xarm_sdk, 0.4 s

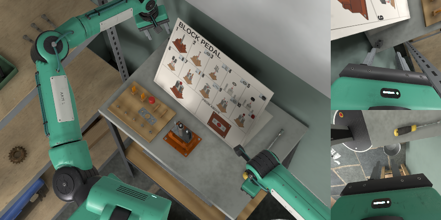R 426 -144 203, -1 1 -100, 100 0 -1, 29. L 678 480 139, 9 -15 -98, -81 57 -16, 60. Base. Camera -24 -319 1857, 26 31 -91, 65 -75 -7
right.set_servo_cartesian([426.0, -144.3, 203.3, -179.3, -0.5, 90.1])
right.set_gripper_position(222)
left.set_servo_cartesian([678.0, 480.1, 139.1, -170.8, -4.2, -125.9])
left.set_gripper_position(460)
base.move(0.0, 0.0, 0.0)

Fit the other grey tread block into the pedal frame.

right.set_servo_cartesian([425.7, -143.7, 203.3, -179.3, -0.5, 90.1])
left.set_servo_cartesian([702.0, 474.6, 103.1, -169.3, -3.2, -125.4])
base.move(0.2, 0.1, 0.0)
